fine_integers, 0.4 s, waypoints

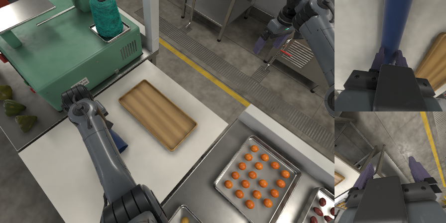R 537 -395 192, 0 0 -100, 0 -100 0, 94. L 487 352 59, 0 0 -100, 41 -91 0, 33. Base. Camera 163 219 714, 40 -19 -90, -36 -93 4
53734,-39454,19219,31414,-1,-2,9400,48706,35191,5914,30699,6648,38,3298,0,0,0

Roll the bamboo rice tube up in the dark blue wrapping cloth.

53741,-39479,19232,31417,0,1,9400,50778,30338,6025,30684,6627,38,3282,-9,23,0
